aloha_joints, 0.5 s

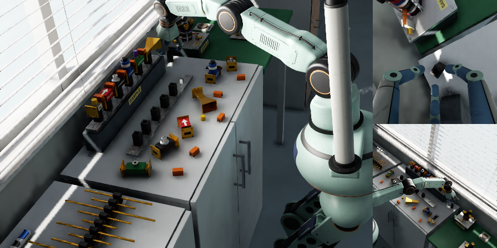R joints 24 62 33 -11 59 -141, 673 -369 65, 20 -33 -92, -48 79 -38, 48, tips 0 -32 146, 28 16 147, -27 16 146. Torso joints 273. Base. Camera -125 1326 1002, 33 -74 -58, -93 -35 -9
[0.426, 1.080, 0.583, -0.186, 1.029, -2.459, 0.34, 0.000, -0.032, 0.146, 0.028, 0.016, 0.147, -0.027, 0.016, 0.146, 0.273, 0.000, 0.000, 0.000]

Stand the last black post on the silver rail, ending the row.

[0.428, 1.095, 0.591, -0.189, 1.009, -2.455, 0.27, 0.000, -0.028, 0.146, 0.023, 0.013, 0.147, -0.023, 0.014, 0.146, 0.272, 0.000, 0.000, 0.000]
